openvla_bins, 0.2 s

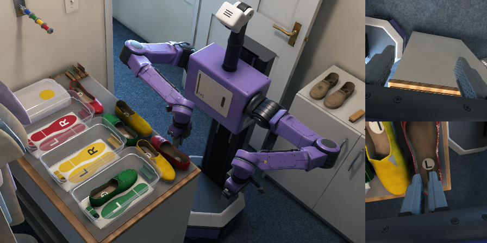R -21 92 1681, -11 68 72, 70 -46 54, 12. L 184 278 1464, -11 69 72, -71 46 -54, 94. Base. Camera 2204, 11 -69 -72

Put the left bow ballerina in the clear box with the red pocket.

128 131 132 128 128 127 33 128 128 128 128 128 128 255 128 128 128
